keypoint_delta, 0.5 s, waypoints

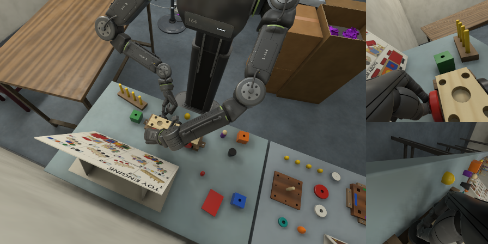R -42 768 431, -46 46 -76, 88 34 -32, 0, tips 14 34 104, 18 39 105, 6 37 57, -8 34 51, -17 33 46. L -82 766 331, 4 94 34, 99 0 -12, 0, tips 10 -39 104, 13 -46 106, 6 -38 53, -8 -36 48, -18 -35 44. Base. Camera 801, 5 89 46, 100 -6 0

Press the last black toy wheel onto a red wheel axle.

R496501492499500500499500500t500513495i499492496m500501498r499501497l500500499 L501501506505501497496501498t504489496i503514494m500500499r500500500l500501501 B500500500
